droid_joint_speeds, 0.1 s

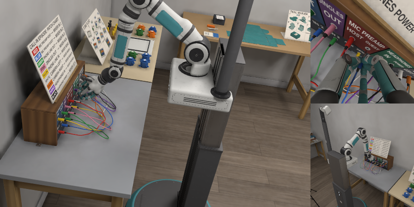R joints 6 49 124 -5 -37 109, 615 -40 148, 69 -1 -72, -24 -95 -22, 10, tips 0 -12 145, 10 -4 145, 6 9 145, -6 15 147, -13 -9 147. Torso joints 908. Camera 221 1493 1169, 0 -84 -55, -99 -8 13

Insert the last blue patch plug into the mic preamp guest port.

[-0.02, 0.02, -0.06, 0.02, 0.04, 0.00, 1.00, 0.000, 0.000, 0.000, 0.000, 0.000, 0.000, 0.000, 0.000, 0.000, 0.000, 0.000, 0.000, 0.000, 0.000, 0.000, 0.000]
